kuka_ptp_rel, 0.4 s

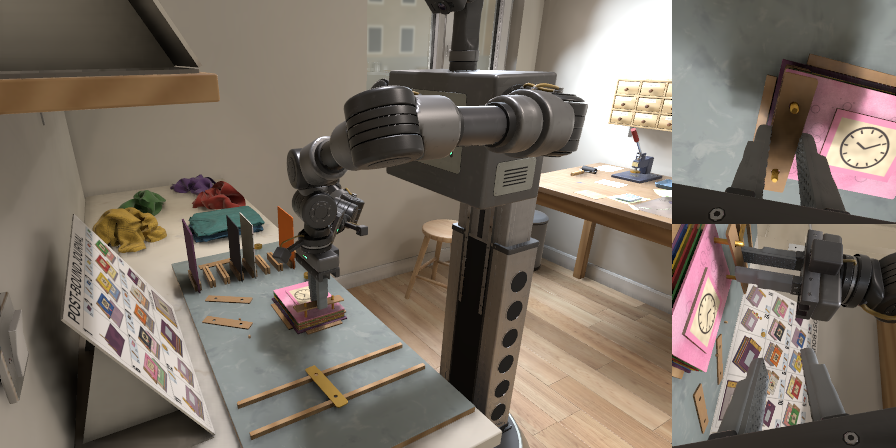R joints 20 44 -87 132 43 -16 86, 401 -79 954, 74 67 -3, -22 28 93, 29. L joints 96 7 -115 103 -65 1 6, 458 65 891, -2 0 -100, 1 -100 0, 23. Torso joints 763. Base. Camera 790 785 1371, -43 -83 -36, -88 47 -1

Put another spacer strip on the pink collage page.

L: PTP_REL {A1 -1.07, A2 -0.24, A3 -0.48, A4 -0.78, A5 0.39, A6 -0.84, A7 -0.51}
L: GRIP(0.0)
